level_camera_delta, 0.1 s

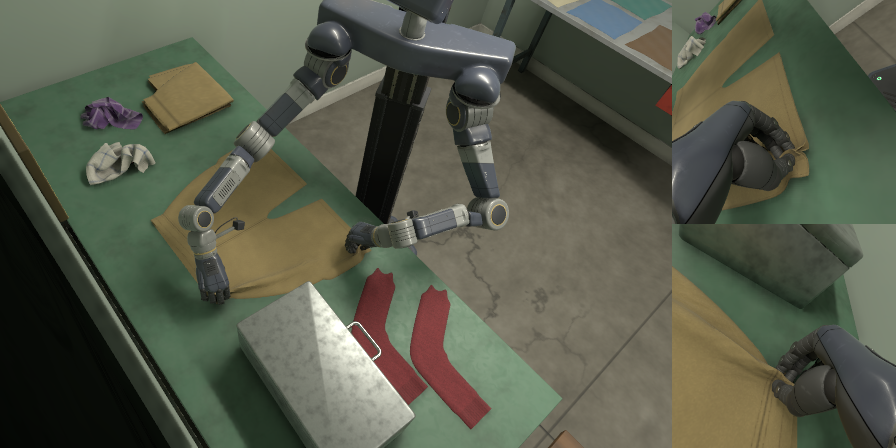R -199 1225 639, 0 100 -1, 40 -1 -92, 2, tips 16 42 122, 21 60 125, 4 58 124, -12 55 122, -28 56 109. L 198 1225 816, -1 100 0, 74 1 -67, 0, tips 16 -45 122, 21 -59 125, 4 -59 124, -12 -54 122, -27 -56 109. Base. Camera 2041, 8 80 59, 100 -10 0

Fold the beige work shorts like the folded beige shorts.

R499505501501500500498t502522490i499484494m500493498r500498499l500499500 L501503499500500499500t503480490i499515494m500507497r500500500l500500500 B500500500
